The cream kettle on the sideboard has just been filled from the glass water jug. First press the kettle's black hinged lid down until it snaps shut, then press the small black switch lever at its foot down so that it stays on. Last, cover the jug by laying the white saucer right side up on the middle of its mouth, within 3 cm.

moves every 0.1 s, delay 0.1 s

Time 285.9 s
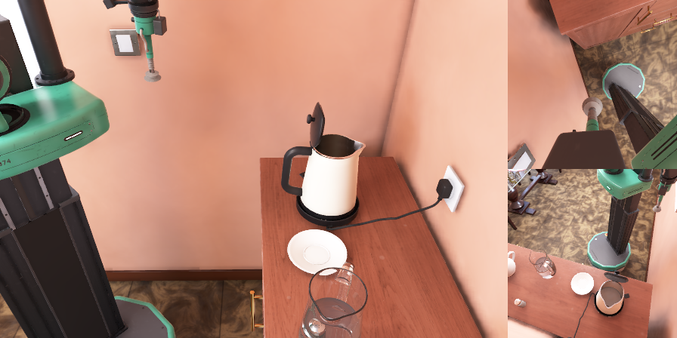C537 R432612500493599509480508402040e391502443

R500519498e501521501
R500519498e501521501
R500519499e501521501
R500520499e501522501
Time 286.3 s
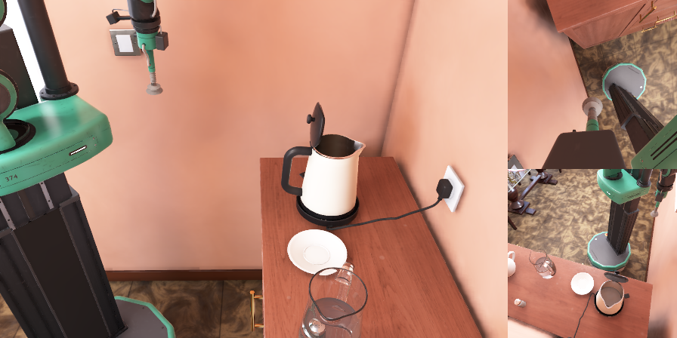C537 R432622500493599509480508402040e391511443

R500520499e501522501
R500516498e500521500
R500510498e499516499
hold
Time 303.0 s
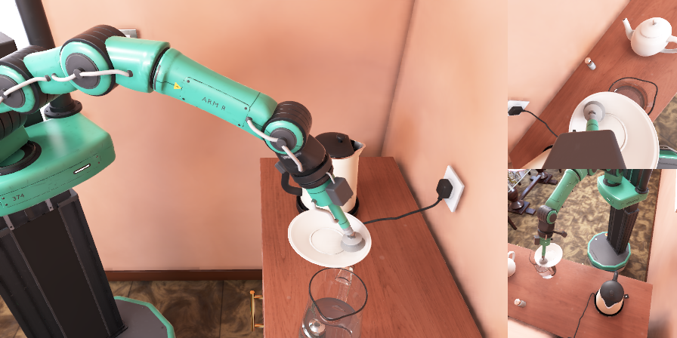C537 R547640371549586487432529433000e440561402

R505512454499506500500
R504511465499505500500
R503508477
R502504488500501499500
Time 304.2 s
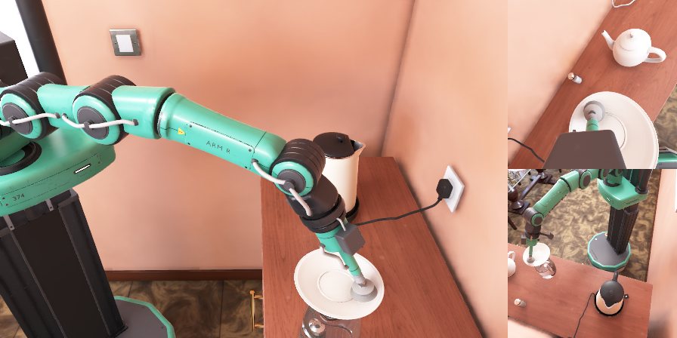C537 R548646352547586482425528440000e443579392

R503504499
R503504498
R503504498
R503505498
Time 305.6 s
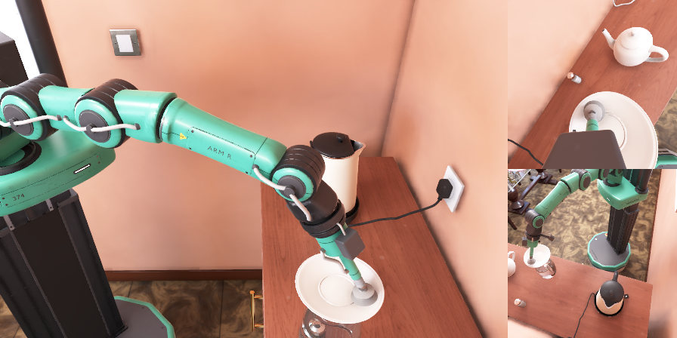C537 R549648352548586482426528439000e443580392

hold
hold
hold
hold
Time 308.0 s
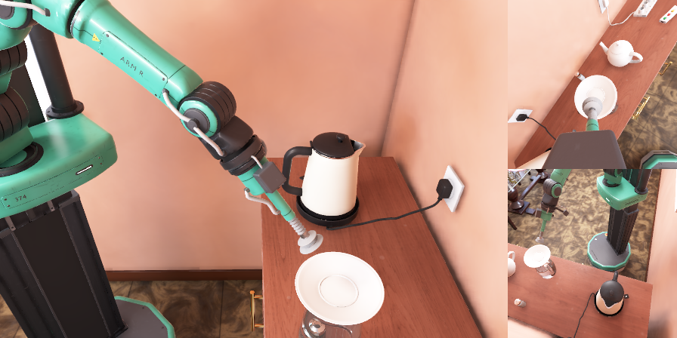C537 R523624362558579478430534438040e416535403

hold
hold
hold
hold
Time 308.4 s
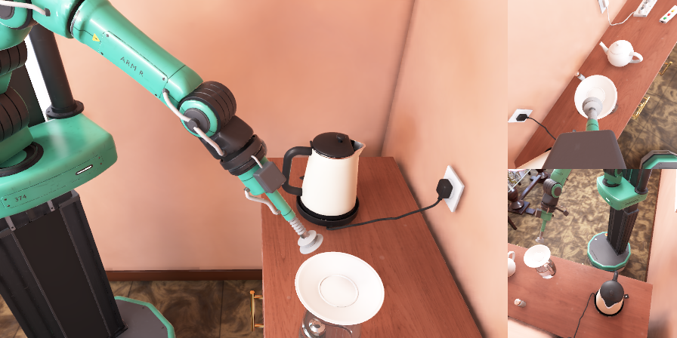C537 R523624362558579478430534438040e416535403

hold
hold
hold
hold
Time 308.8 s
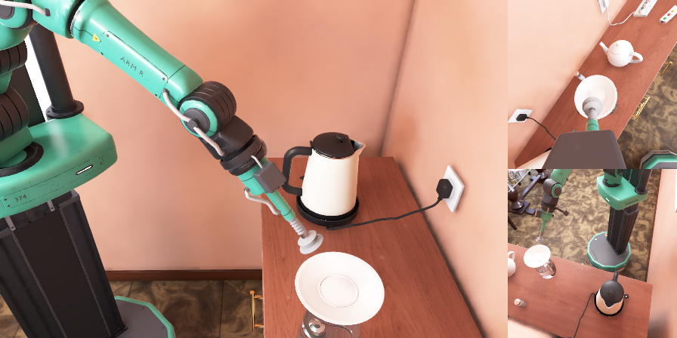C537 R523624362558579478430534438040e416535403

done
